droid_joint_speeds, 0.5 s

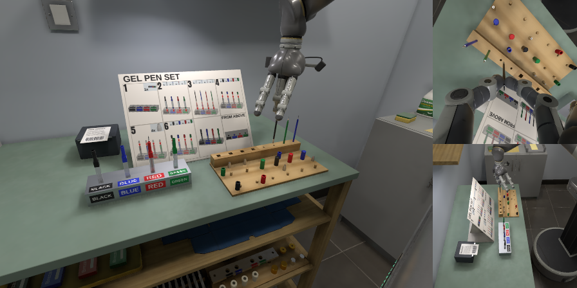R joints 68 60 51 80 -68 77 -144, 570 -381 174, -2 5 -100, -38 93 5, 0, tips 0 -13 177, 30 125 157, 0 9 177, -30 125 157. Torso joints 867. Camera 169 194 389, 69 -56 -46, -62 -79 3

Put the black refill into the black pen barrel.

[-0.11, -0.21, 0.14, 0.21, 0.05, 0.06, 0.28, 1.00, 0.000, 0.000, 0.000, 0.000, 0.000, 0.000, 0.000, 0.000, 0.000, 0.000, 0.000, 0.000, 0.001]
